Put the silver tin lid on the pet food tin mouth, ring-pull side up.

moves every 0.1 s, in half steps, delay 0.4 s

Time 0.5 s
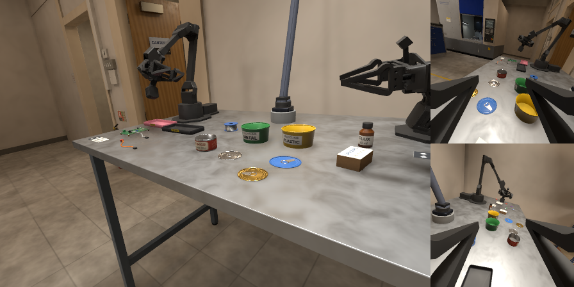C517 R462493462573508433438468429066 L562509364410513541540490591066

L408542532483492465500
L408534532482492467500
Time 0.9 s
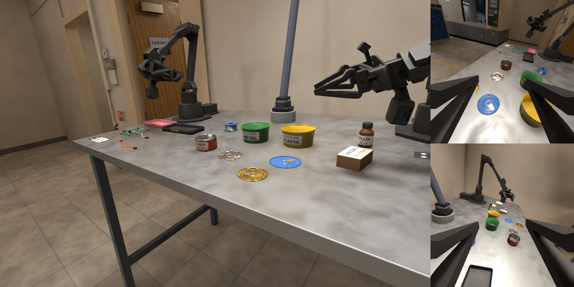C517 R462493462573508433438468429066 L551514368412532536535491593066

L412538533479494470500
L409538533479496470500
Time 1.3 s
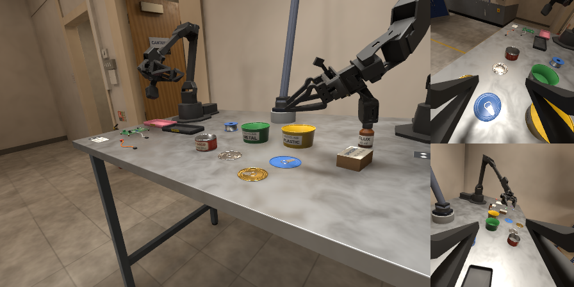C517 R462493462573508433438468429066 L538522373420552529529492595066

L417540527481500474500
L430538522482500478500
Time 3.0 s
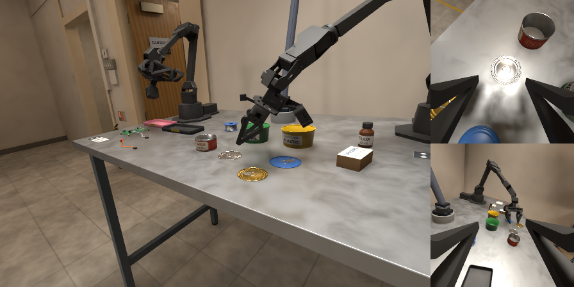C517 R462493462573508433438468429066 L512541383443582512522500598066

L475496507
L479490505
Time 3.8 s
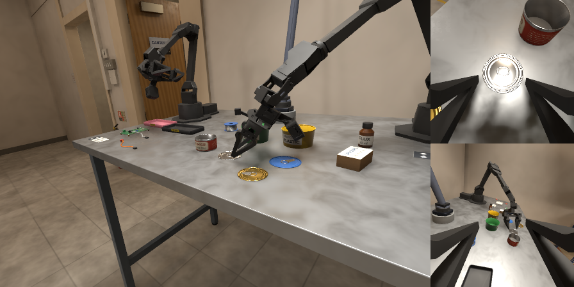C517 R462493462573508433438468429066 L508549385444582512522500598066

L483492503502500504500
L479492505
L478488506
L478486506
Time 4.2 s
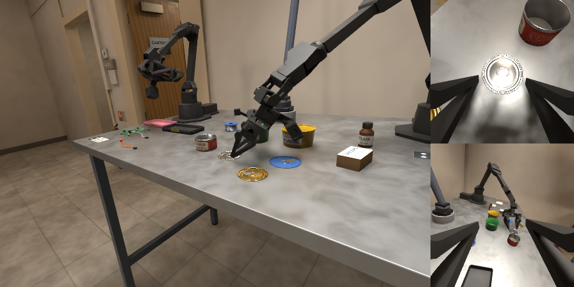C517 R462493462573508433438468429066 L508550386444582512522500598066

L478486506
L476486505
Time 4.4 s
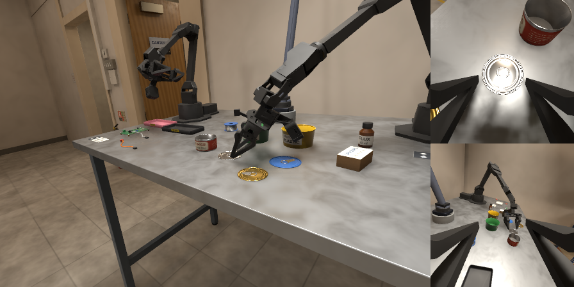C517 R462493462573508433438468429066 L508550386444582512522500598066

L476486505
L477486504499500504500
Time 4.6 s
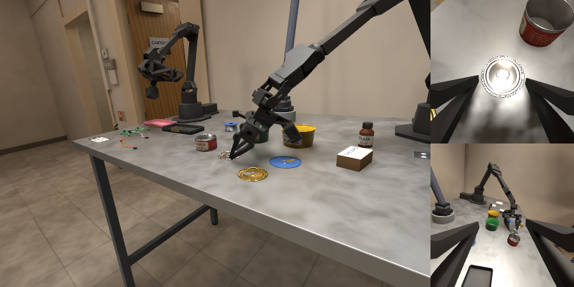C517 R462493462573508433438468429066 L507551386444582513522500598066

L479486502
hold
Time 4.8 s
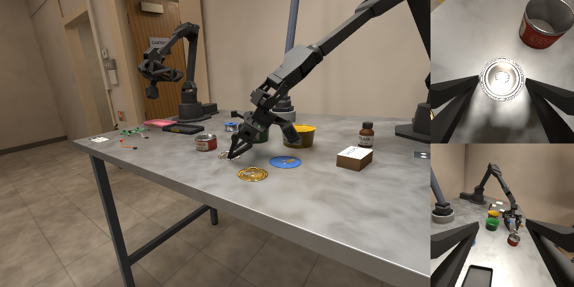C517 R462493462573508433438468429066 L506551386444582513522499598066

hold
hold
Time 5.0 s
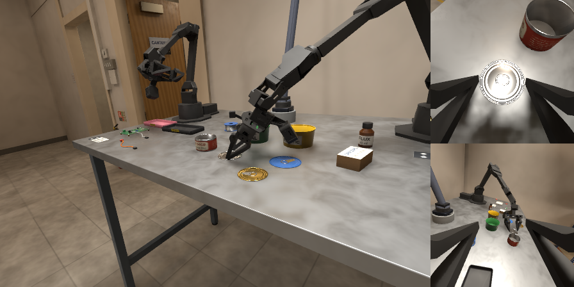C517 R462493462573508433438468429066 L505551387444582513521499598066

hold
L492486503500500506496
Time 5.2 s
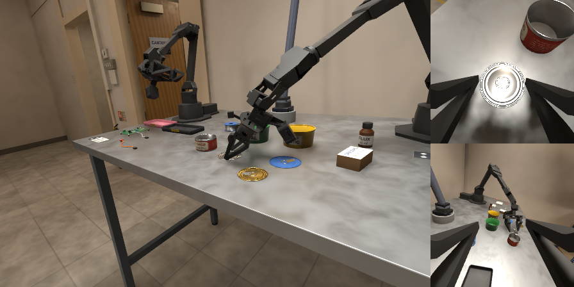C517 R462493462573508433438468429066 L504551387444582513521500598066

hold
L490486502499500504496
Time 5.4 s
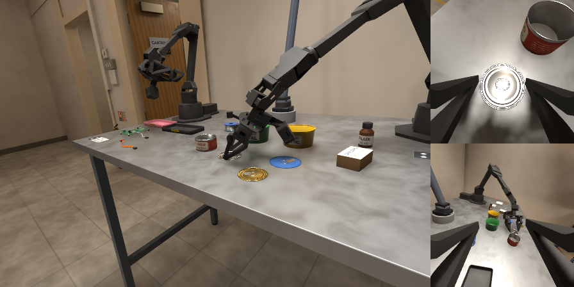C517 R462493462573508433438468429066 L503551387443582512521500598066

L493488502
L493488502500500503496
hold
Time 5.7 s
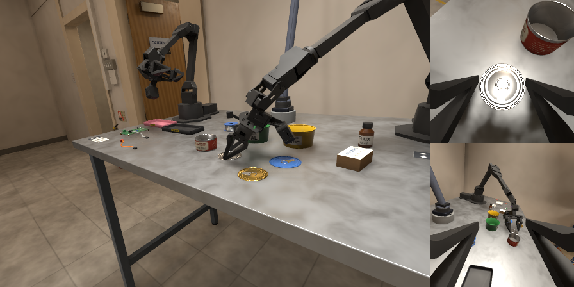C517 R462493462573508433438468429066 L503551387443581513521500598065

hold
L487444502500502508500
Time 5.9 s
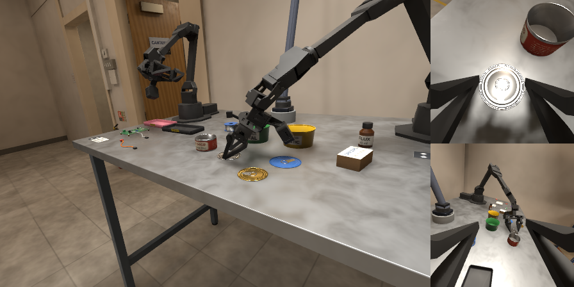C517 R462493462573508433438468429066 L503551387443581512521500598064

L480402506499504513500
L475370521498506514500
L466348537499508516500
L456380562500510511500
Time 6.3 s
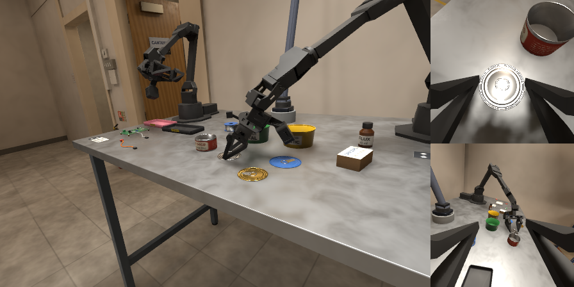C517 R462493462573508433438468429066 L503551387443581512521500598064

L451430580500510506500
R499492499 L449462575500510503500
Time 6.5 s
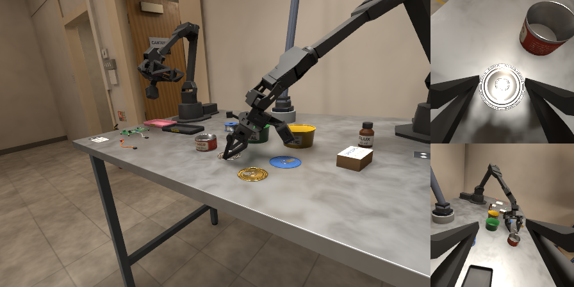C517 R462493462573508433438468429066 L503551387444582513522500598064

L456488562
L465494541
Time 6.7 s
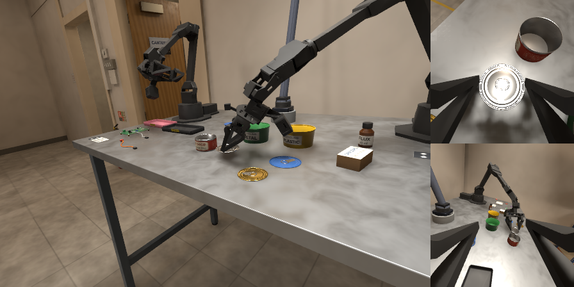C517 R462493462573508433438468429066 L502544389443581514523500597064

L473486524
L479484513
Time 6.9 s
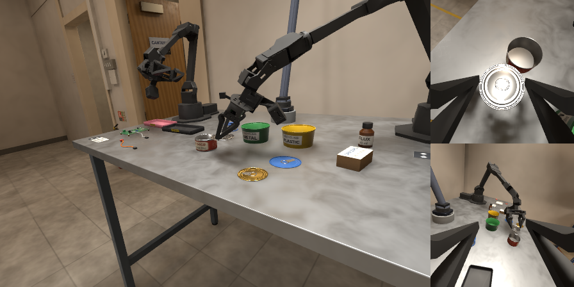C517 R462493462573508433438468429066 L498538394443580515526500597064

L483482509
hold
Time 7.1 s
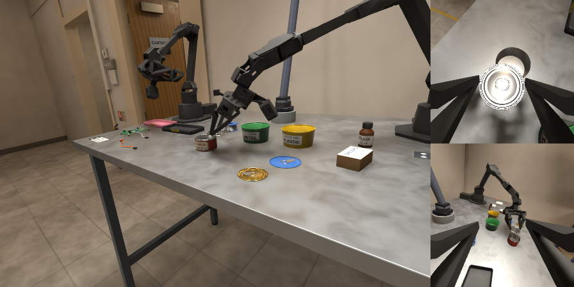C517 R462493462573508433438468429066 L495538400444581517528499596064

hold
hold
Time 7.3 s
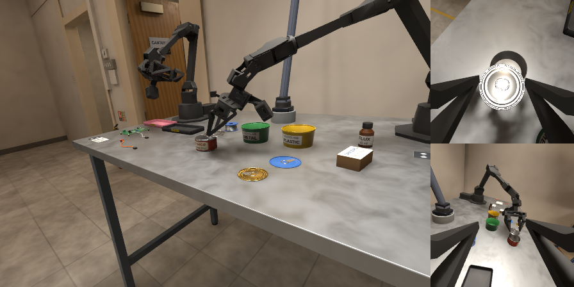C517 R462493462573508433438468429066 L493539402444581517528499596064

hold
L483484509
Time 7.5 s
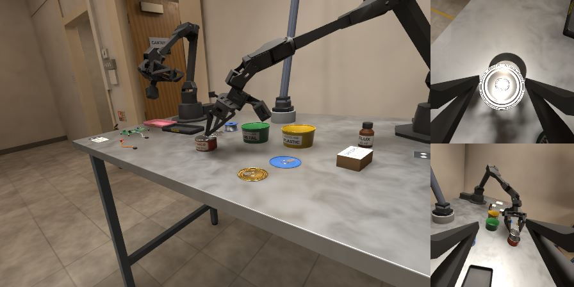C517 R462493462573508433438468429066 L493539402444581517529499596064

L472488515
L467490521
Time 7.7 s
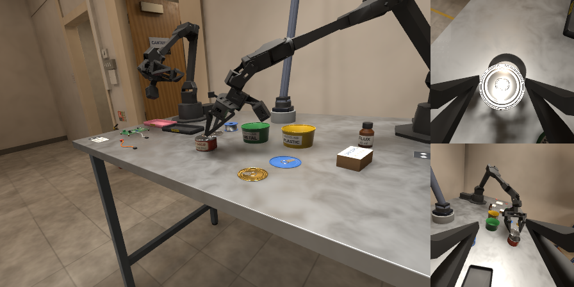C517 R462493462573508433438468429066 L492539403444581517529499596064

L464490524
L470488521
L475486518
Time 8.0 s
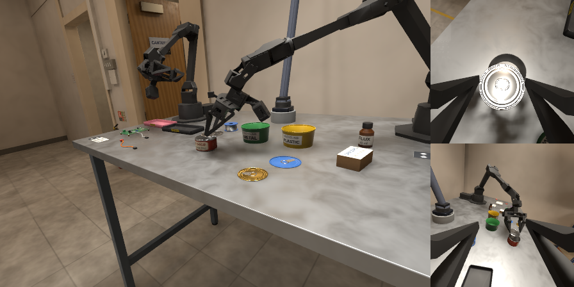C517 R462493462573508433438468429066 L492539403444581517529499596064

L482486511500502503500
L488488508
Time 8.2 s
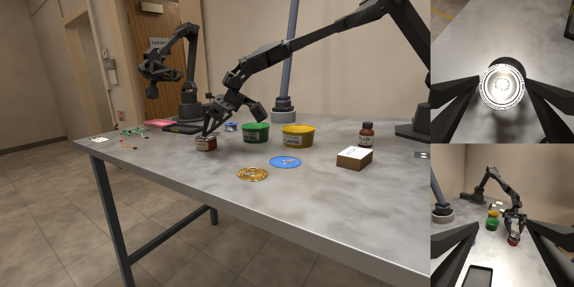C517 R462493462573508433438468429066 L490540404444581517528499596064

L490492505
L492492503500500503500
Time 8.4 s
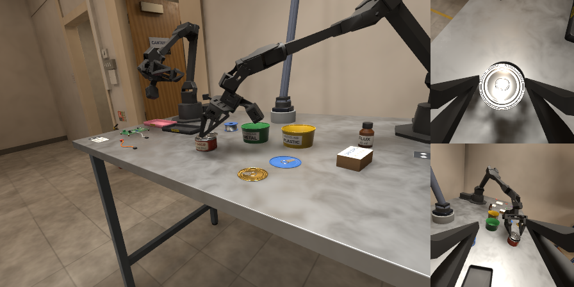C517 R462493462573508433438468429066 L488541406444581517528499596064

hold
hold
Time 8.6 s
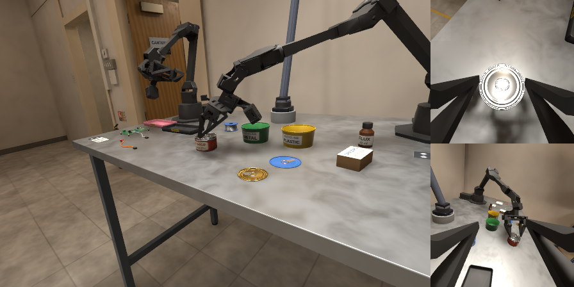C517 R462493462573508433438468429066 L487541407444581517529499596064

L494492503
hold
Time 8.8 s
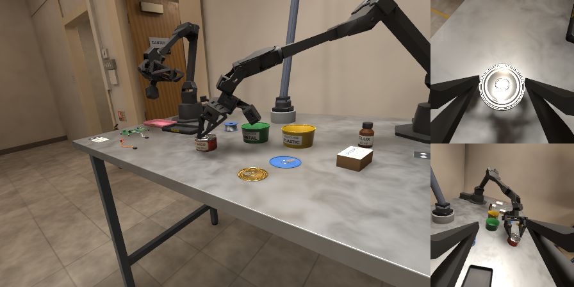C517 R462493462573508433438468429066 L487542407445582517529499596064

L493464502502500507500
hold
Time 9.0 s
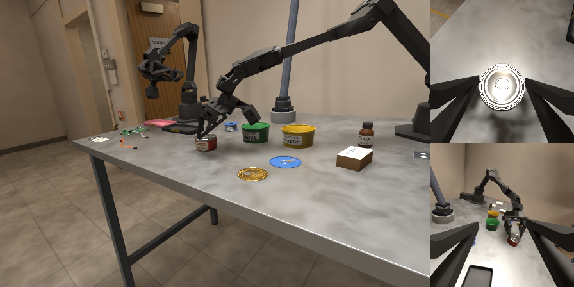C517 R462493462573508433438468429066 L486542407445581517529499596064

hold
hold
L493464499499500507510
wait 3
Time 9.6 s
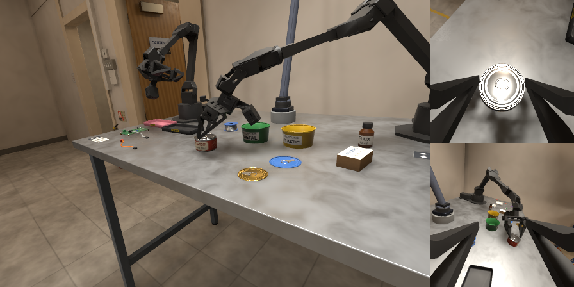C517 R462493462573508433438468429066 L486542407445581518529499596064

L490436502500500508500
L489408503501500514500
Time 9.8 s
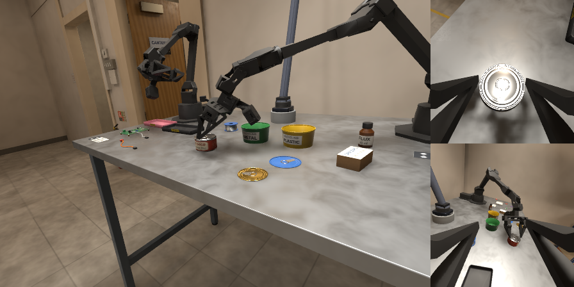C517 R462493462573508433438468429066 L486542407445581518529499596066

L491378497501500517500
L500354489
L523338484501500514500
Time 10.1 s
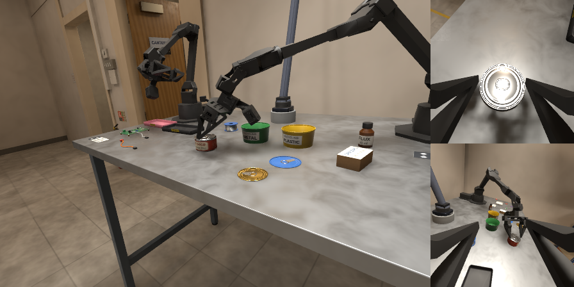C517 R462493462573508433438468429066 L486542407445581517529499596066

L550342478500500511500
L564362478499500507500
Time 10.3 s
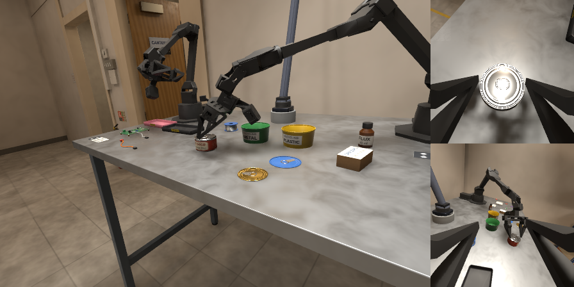C517 R462493462573508433438468429066 L486541407445582517529499596066

L560382479
L543406486
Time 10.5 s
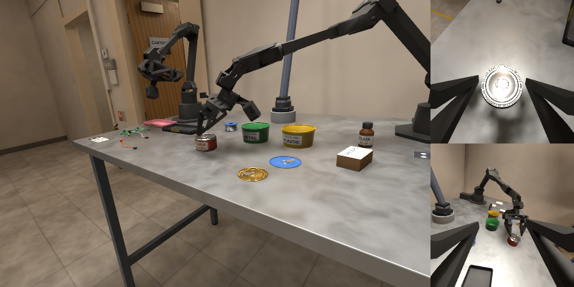C517 R462493462573508433438468429066 L487539407445582517529499596066

L525426491500500508500
hold
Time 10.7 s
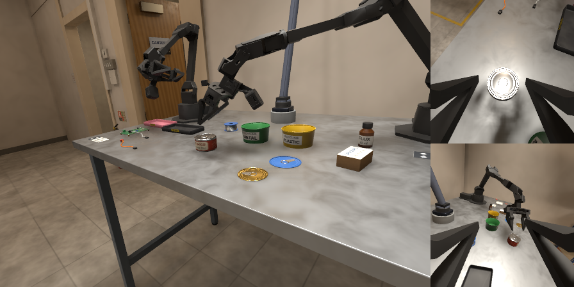C517 R462493462573508433438468429066 L489529405444581518529499596066

hold
hold
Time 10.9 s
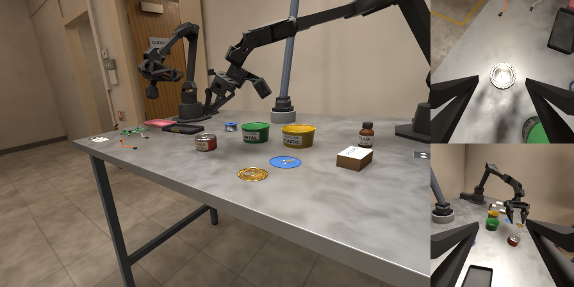C517 R462493462573508433438468429066 L494523404445581517529500596066

L501444499
hold
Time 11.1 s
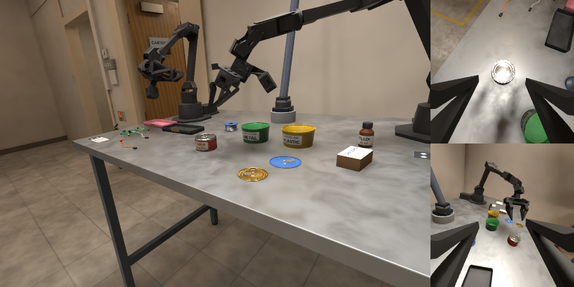C517 R462493462573508433438468429066 L497521403445582517529500596066

hold
hold
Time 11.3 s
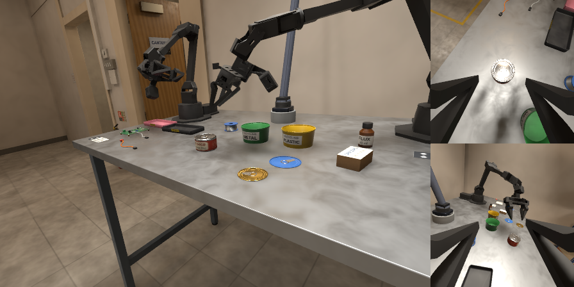C517 R462493462573508433438468429066 L497521403445582517529499596066

hold
hold
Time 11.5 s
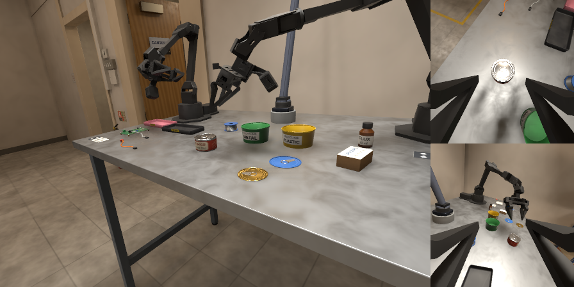C517 R462493462573508433438468429066 L497521403445582517529499596066

hold
hold
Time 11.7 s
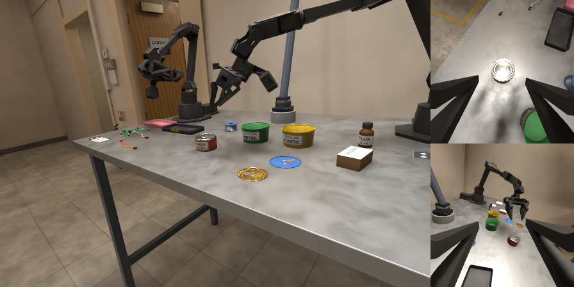C517 R462493462573508433438468429066 L497521403445582517529499596066

hold
hold
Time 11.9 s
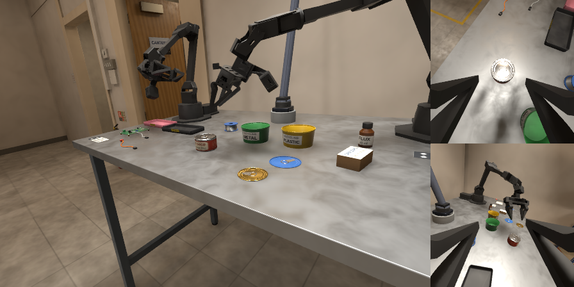C517 R462493462573508433438468429066 L497521403445582517529499596066

done
